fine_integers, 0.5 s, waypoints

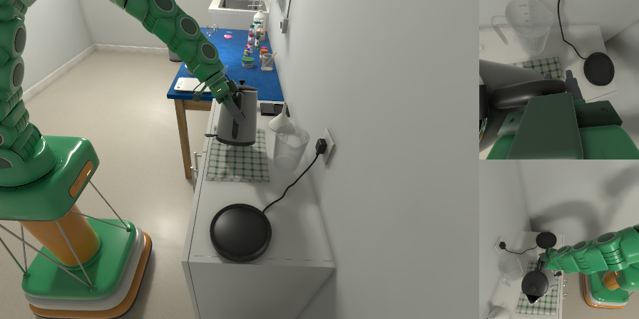R 720 136 213, 59 -35 -73, -9 -92 37, 28. Camera 705 -526 641, 3 73 -68, 100 1 5
71997,13642,21290,26036,465,8790,2753

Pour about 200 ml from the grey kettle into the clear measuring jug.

73618,10247,27299,24149,855,7840,0
